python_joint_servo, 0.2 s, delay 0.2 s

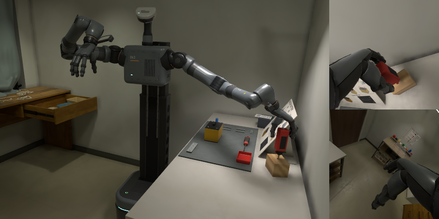R joints 79 56 -44 96 -115 92 -130, 585 -84 457, 0 0 -100, 100 0 0, 96, tips 17 -13 122, 29 106 123, 6 107 125, -18 107 121. L joints 2 61 14 65 21 -83 78, 361 812 196, -1 0 -100, 25 -97 0, 74, tips 17 -2 124, 28 -92 125, 6 -93 125, -17 -93 121. Torso joints 691. Base. Camera 1552 603 613, -92 -29 -28, -31 95 3
right.servo_j([1.371, 0.982, -0.774, 1.679, -2.009, 1.612, -2.270])
right.gripper.move(0.096)
right.move_thumb(0.017, -0.013, 0.122)
right.move_index(0.029, 0.106, 0.123)
right.move_middle(0.006, 0.107, 0.125)
right.move_ring(-0.018, 0.107, 0.121)
left.servo_j([0.033, 1.073, 0.243, 1.132, 0.370, -1.448, 1.368])
left.gripper.move(0.074)
left.move_thumb(0.017, -0.002, 0.124)
left.move_index(0.028, -0.092, 0.125)
left.move_middle(0.006, -0.093, 0.125)
left.move_ring(-0.017, -0.093, 0.121)
torso.move(0.691)
base.move(0.000, 0.000, 0.000)

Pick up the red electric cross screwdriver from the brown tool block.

left.servo_j([0.047, 1.028, 0.201, 1.070, 0.339, -1.370, 1.395])
left.gripper.move(0.075)
left.move_thumb(0.017, -0.001, 0.124)
left.move_index(0.028, -0.091, 0.125)
left.move_middle(0.006, -0.093, 0.124)
left.move_ring(-0.017, -0.092, 0.121)
